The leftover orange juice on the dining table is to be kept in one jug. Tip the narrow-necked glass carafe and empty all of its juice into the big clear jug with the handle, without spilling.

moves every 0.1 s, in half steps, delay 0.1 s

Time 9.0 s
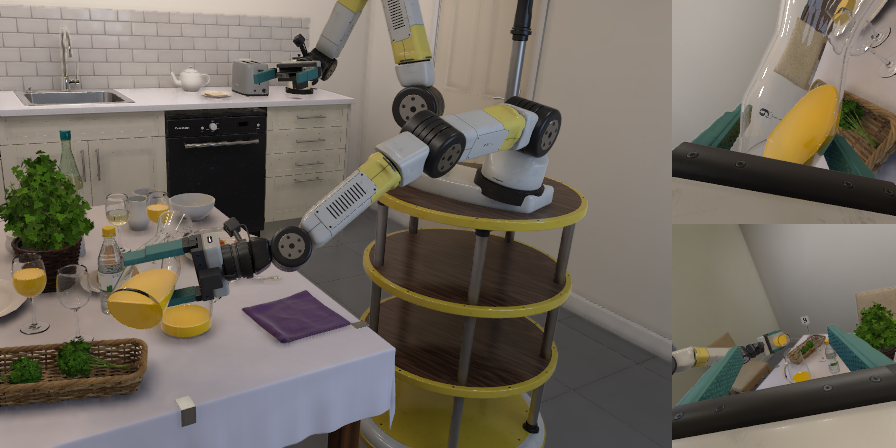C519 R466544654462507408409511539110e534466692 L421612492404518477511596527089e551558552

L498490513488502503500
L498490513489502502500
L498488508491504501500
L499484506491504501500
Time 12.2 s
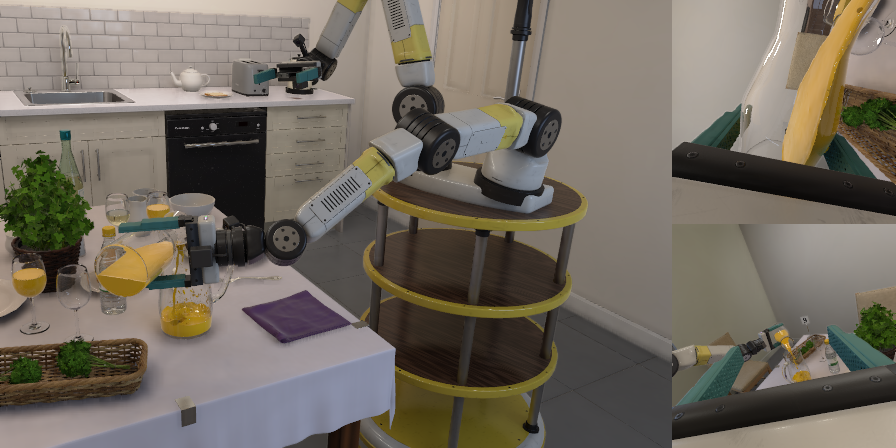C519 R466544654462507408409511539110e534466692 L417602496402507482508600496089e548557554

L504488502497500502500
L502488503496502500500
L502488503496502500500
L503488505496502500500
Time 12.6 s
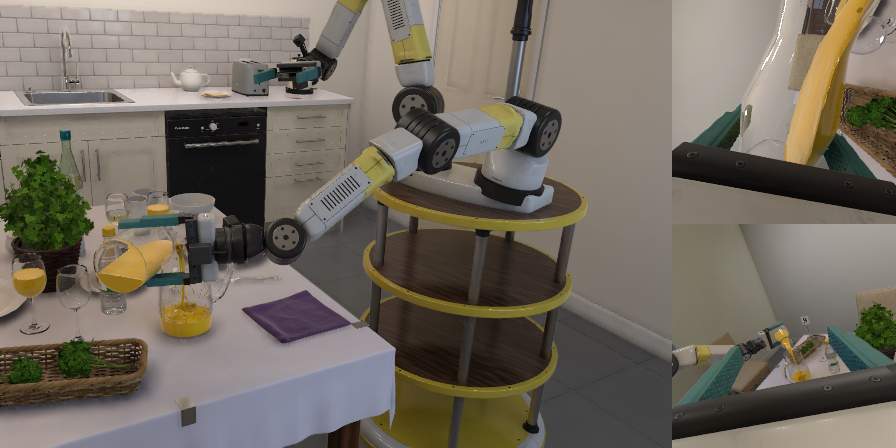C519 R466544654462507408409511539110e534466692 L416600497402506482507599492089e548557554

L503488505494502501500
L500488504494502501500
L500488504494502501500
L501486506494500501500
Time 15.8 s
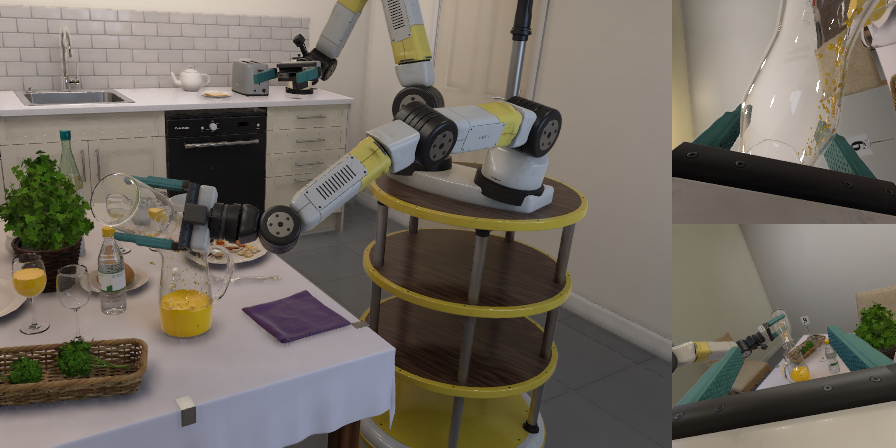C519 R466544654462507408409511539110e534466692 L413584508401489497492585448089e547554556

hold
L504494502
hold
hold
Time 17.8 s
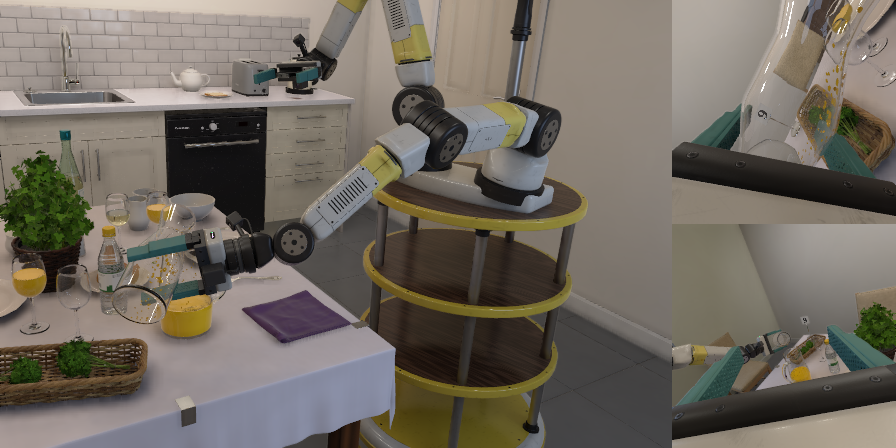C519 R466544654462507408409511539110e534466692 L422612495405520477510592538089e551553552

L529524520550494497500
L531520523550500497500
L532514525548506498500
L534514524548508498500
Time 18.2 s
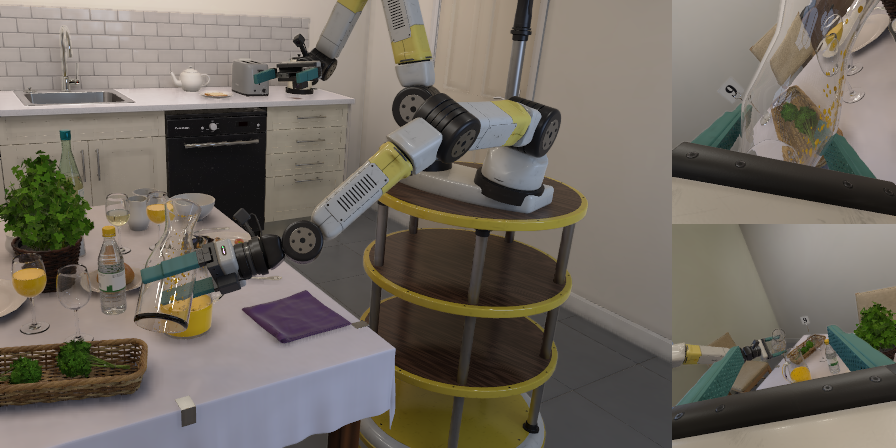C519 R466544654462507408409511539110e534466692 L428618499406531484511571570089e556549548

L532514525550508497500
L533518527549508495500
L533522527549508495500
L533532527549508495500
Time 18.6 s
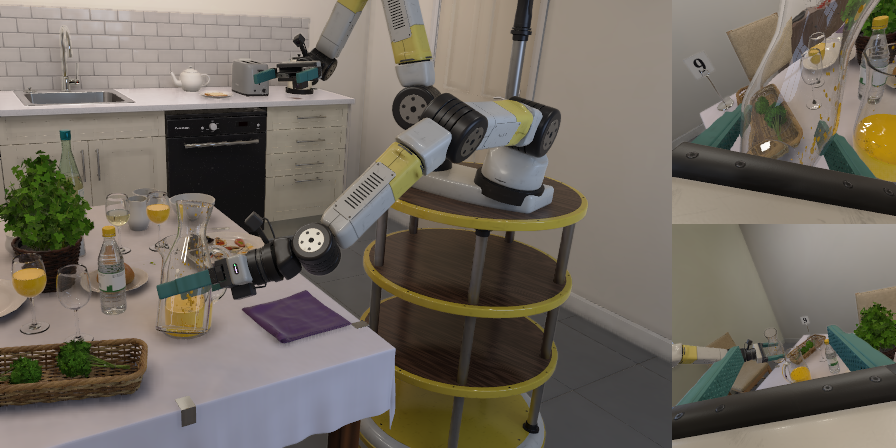C519 R466544654462507408409511539110e534466692 L435622504407536502517539590089e559549546

L533542527547508496500
L528552523543506497500
L524556516534504498500
L514552510519502500500
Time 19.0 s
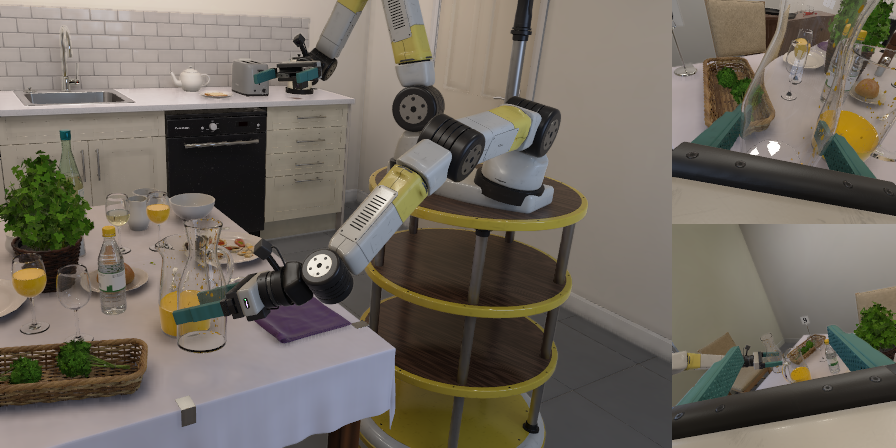C519 R466544654462507408409511539110e534466692 L441635510409535520523504597089e559562545

L508544505507500500500
L504530502
L504520500
L503512501
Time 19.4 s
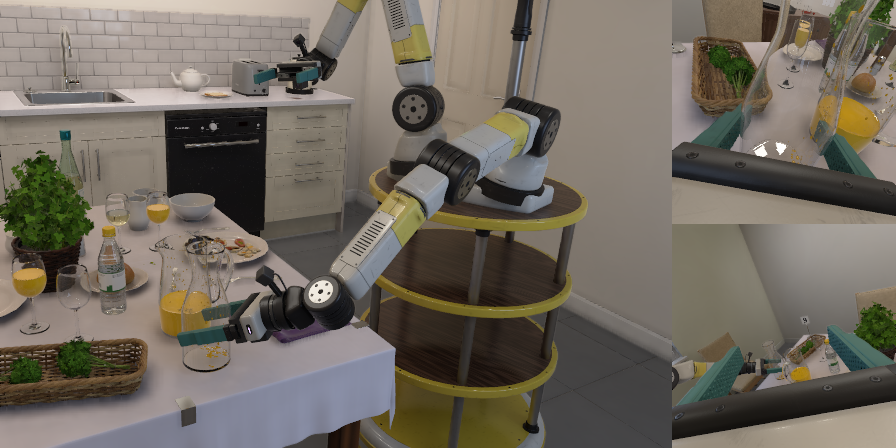C519 R466544654462507408409511539110e534466692 L442643510409535522523500597089e558571546

L503506501
hold
hold
hold
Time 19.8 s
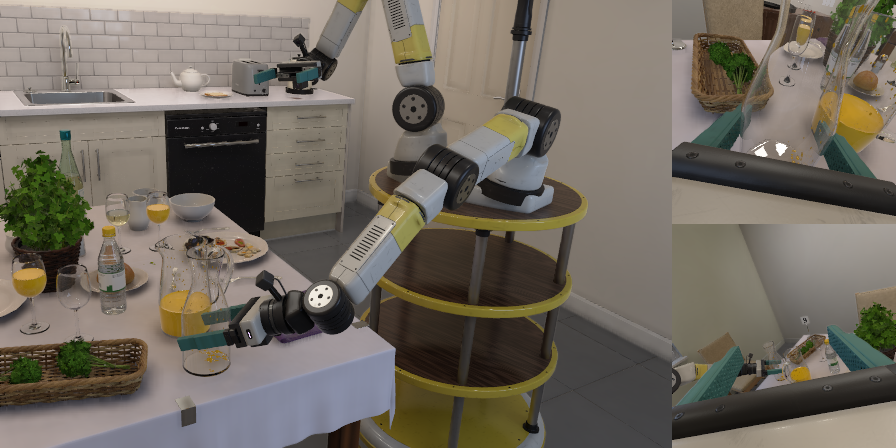C519 R466544654462507408409511539110e534466692 L442644510409535522523500597089e558573547

hold
hold
hold
hold
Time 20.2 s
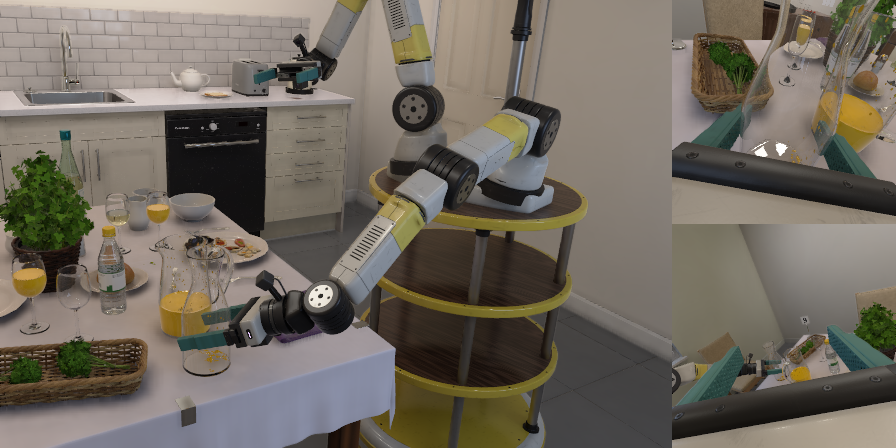C519 R466544654462507408409511539110e534466692 L442644510409535522523500597089e558573547

L503498501
L503496501
hold
hold
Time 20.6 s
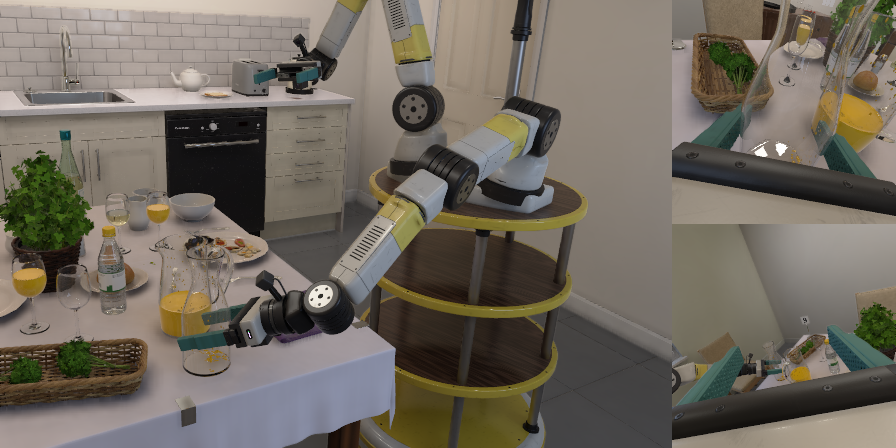C519 R466544654462507408409511539110e534466692 L442644510409534522523500597089e558573547

hold
hold
hold
hold
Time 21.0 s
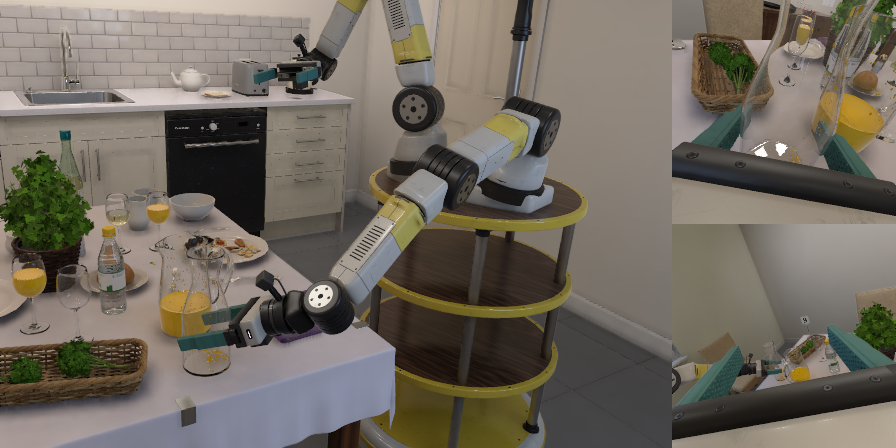C519 R466544654462507408409511539110e534466692 L442644510409535522523500597089e558573547

hold
L504498502500500500522
hold
hold
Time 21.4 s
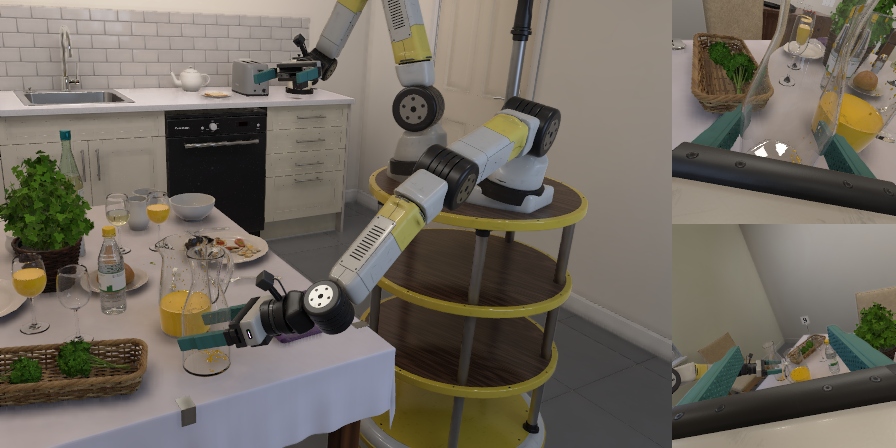C519 R466544654462507408409511539110e534466692 L442644510409535522523500597089e558573547

hold
hold
L503498501
hold
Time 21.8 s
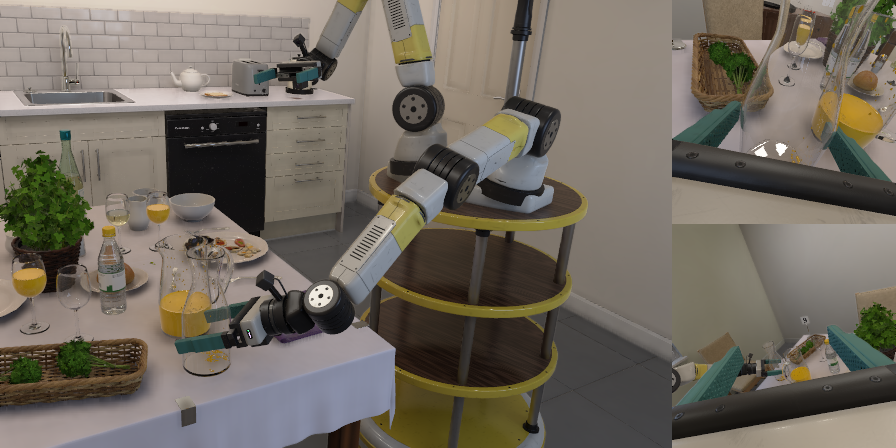C519 R466544654462507408409511539110e534466692 L442644510409535522523500597110e558573547

L512496500
L521492496
L535482492
L547474492
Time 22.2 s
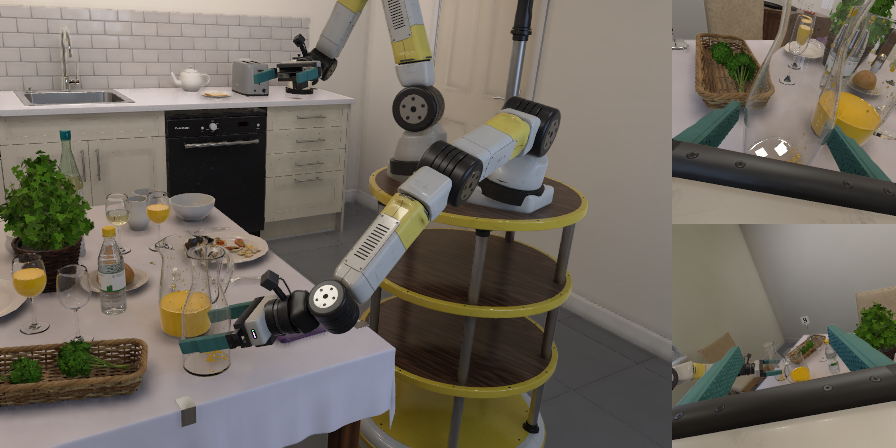C519 R466544654462507408409511539110e534466692 L446642509409535522523500597110e561568544

L561462488
L567454487
L567448487
L564446489
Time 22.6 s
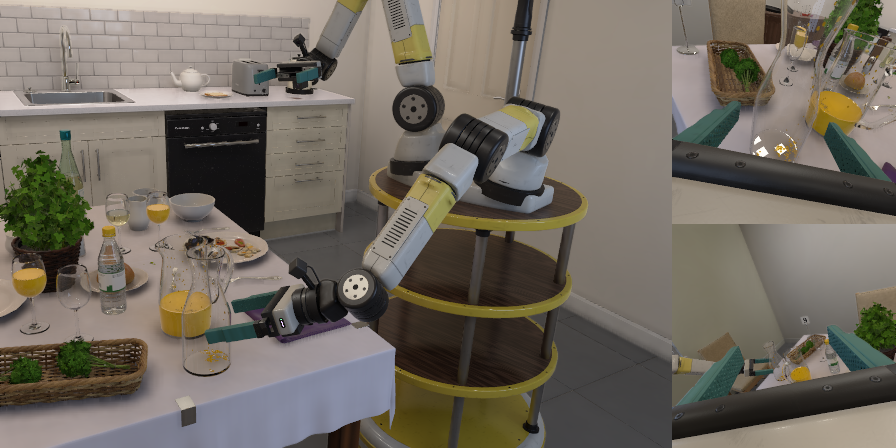C519 R466544654462507408409511539110e534466692 L460633506409534521523500597110e571552538

L555448489
L546454490
L534466493
L522476498
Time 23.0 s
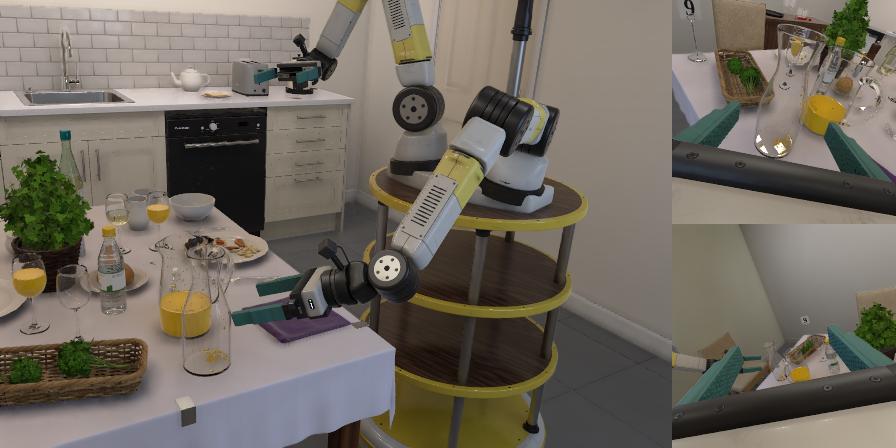C519 R466544654462507408409511539110e534466692 L469624503409535521523500597110e577543536

L512486500
hold
L503498501
hold
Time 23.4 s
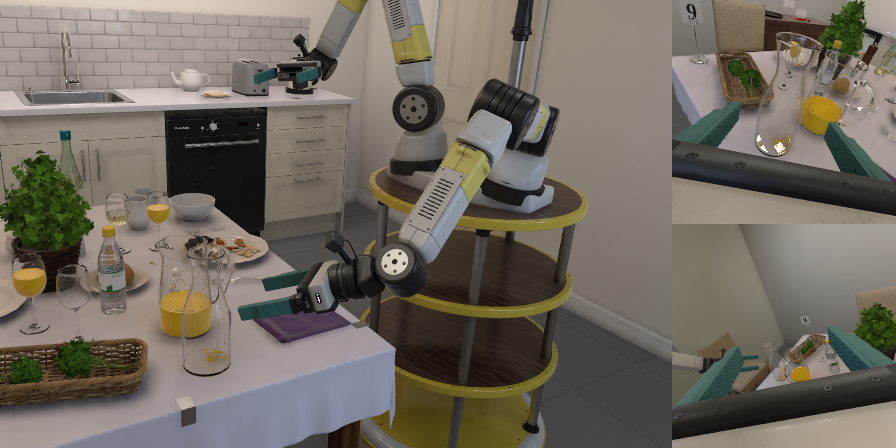C519 R466544654462507408409511539110e534466692 L471622503409535522523500597110e579539535

hold
hold
L500498500
L498500501
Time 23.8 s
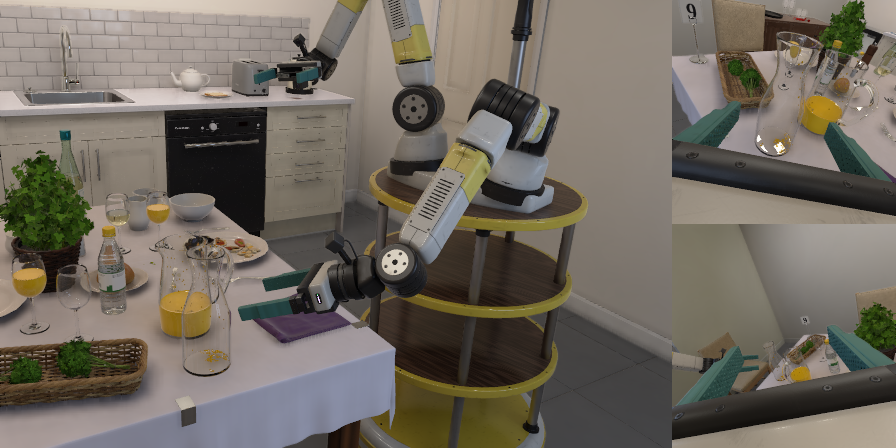C519 R466544654462507408409511539110e534466692 L471622503409535522523500597110e579539535

hold
hold
hold
hold
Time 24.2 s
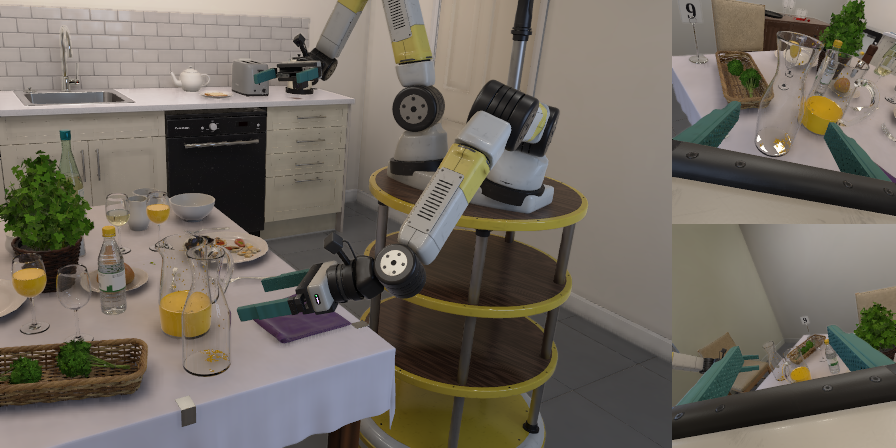C519 R466544654461507408409511539110e534466692 L470622503409535522523500597110e579540535

hold
hold
hold
hold
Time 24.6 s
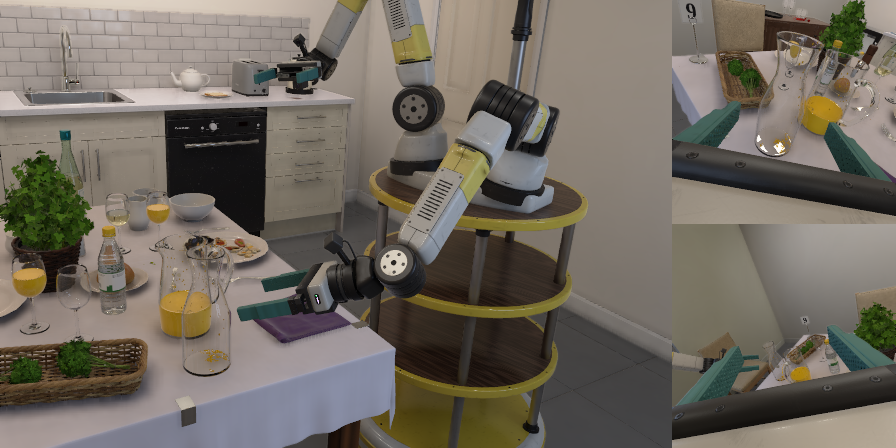C519 R466544654461507408409511539110e534466692 L470622503409535522523500597110e579540535

hold
hold
hold
hold
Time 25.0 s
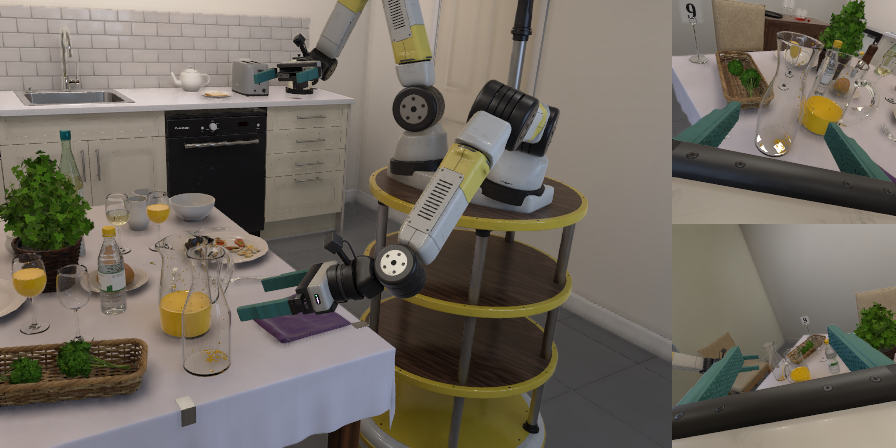C519 R466544654461507408409511539110e534466692 L470622503409535522523500597110e579540535

hold
hold
hold
hold
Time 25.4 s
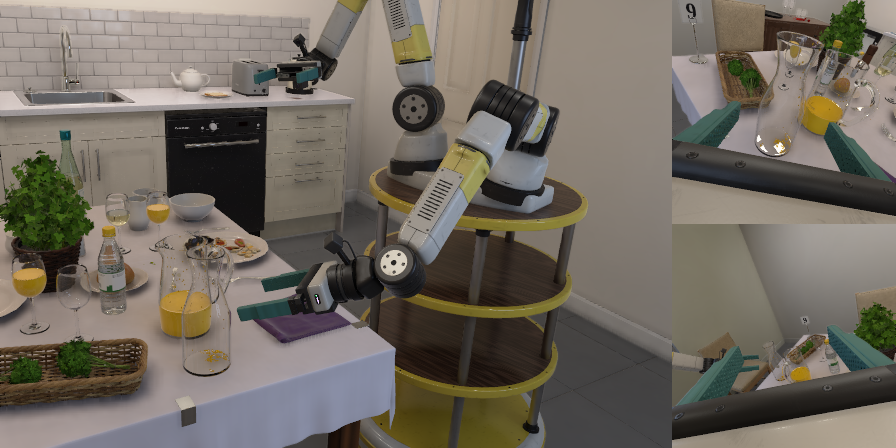C519 R466544654461507408409511539110e534466692 L470622503409535522523500597110e579540535

hold
hold
hold
hold
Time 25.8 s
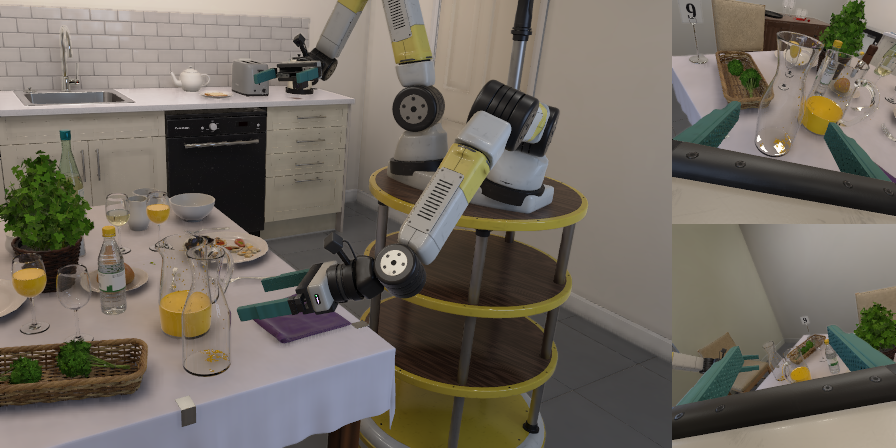C519 R466544654461507408409511539110e534466692 L470622503409535522523500597110e579540535

hold
hold
hold
hold
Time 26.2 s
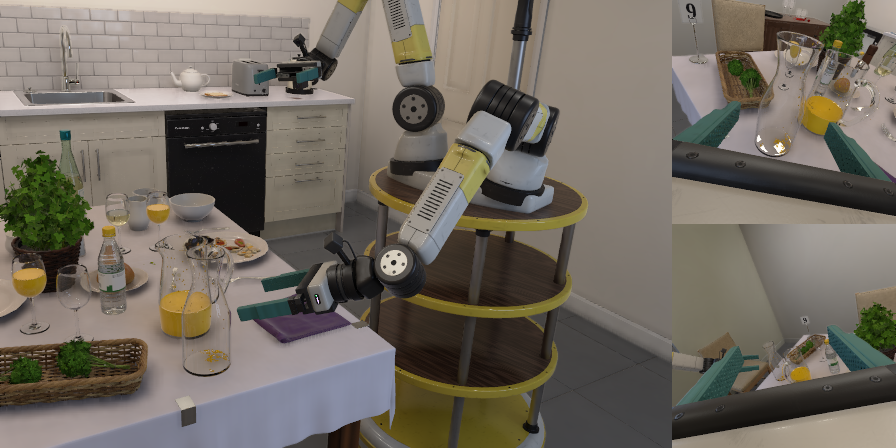C519 R466544654461507408409511539110e534466692 L470622503409535522523500597110e579540535

hold
hold
hold
hold
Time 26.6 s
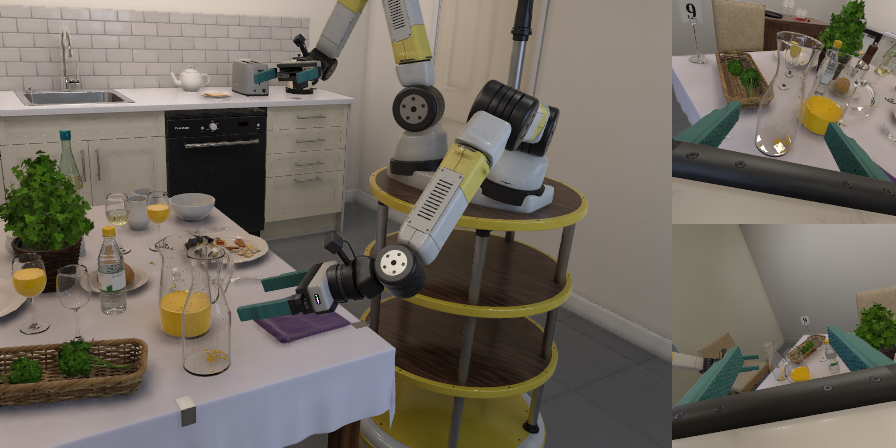C519 R466544654462507408409511539110e534466692 L470622503409535522523500597110e579540535

hold
hold
hold
hold
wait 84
done
